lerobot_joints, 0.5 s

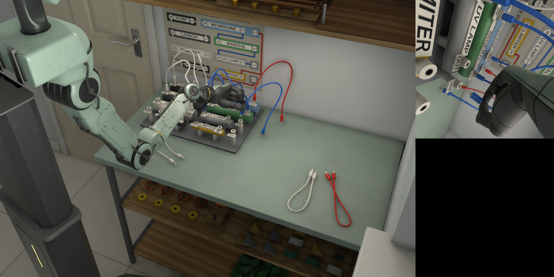R joints -9 19 84 -44 -47 -43, 776 -47 149, 44 -85 -30, 83 51 -22, 0, tips 25 46 130, 25 62 131, 8 54 76, -13 52 67. Torso joints 707. Base. Camera -414 -946 1249, 55 52 -65, 66 -75 -4
{"j1.pos": -9.3, "j2.pos": 18.6, "j3.pos": 83.6, "j4.pos": -43.6, "j5.pos": -46.9, "j6.pos": -42.8, "grip.pos": 0, "thumb_x.pos": 24.6, "thumb_y.pos": 45.8, "thumb_z.pos": 129.8, "index_x.pos": 25.3, "index_y.pos": 62.3, "index_z.pos": 130.7, "middle_x.pos": 8.3, "middle_y.pos": 54.2, "middle_z.pos": 75.5, "ring_x.pos": -13.4, "ring_y.pos": 51.8, "ring_z.pos": 66.9, "t1.pos": 707.0, "forward.pos": 0.0, "left.pos": 0.0, "turn_left.pos": 0.0}

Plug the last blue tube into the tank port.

{"j1.pos": -8.9, "j2.pos": 18.5, "j3.pos": 83.3, "j4.pos": -41.9, "j5.pos": -46.1, "j6.pos": -44.8, "grip.pos": 0, "thumb_x.pos": 23.6, "thumb_y.pos": 58.7, "thumb_z.pos": 122.8, "index_x.pos": 27.1, "index_y.pos": 50.4, "index_z.pos": 123.8, "middle_x.pos": 8.3, "middle_y.pos": 54.1, "middle_z.pos": 74.8, "ring_x.pos": -13.4, "ring_y.pos": 51.6, "ring_z.pos": 67.1, "t1.pos": 707.0, "forward.pos": 0.0, "left.pos": 0.0, "turn_left.pos": 0.0}
